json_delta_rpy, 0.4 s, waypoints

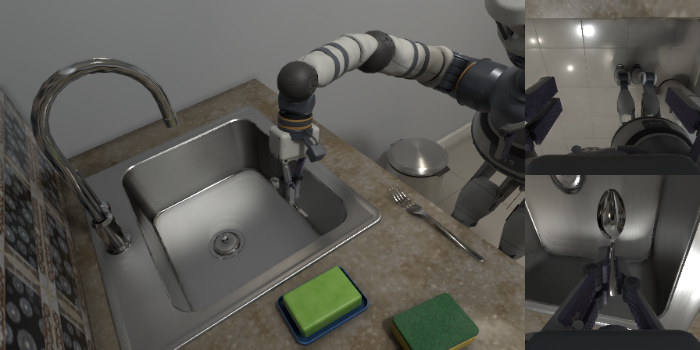R 617 -137 926, 24 9 -97, -97 4 -23, 6. L 334 159 1011, 0 0 -100, 0 -100 0, 120. Camera 855 314 1453, -28 -68 -67, -85 50 -16

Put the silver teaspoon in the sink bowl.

{"right": {"position": {"x": 36.2, "y": -8.3, "z": -96.0}, "rotation": {"roll": -1.3, "pitch": -1.6, "yaw": -0.9}, "grip": 0.00}, "left": {"position": {"x": 0.0, "y": 0.2, "z": -0.1}, "rotation": {"roll": 0.0, "pitch": 0.1, "yaw": 0.0}}}
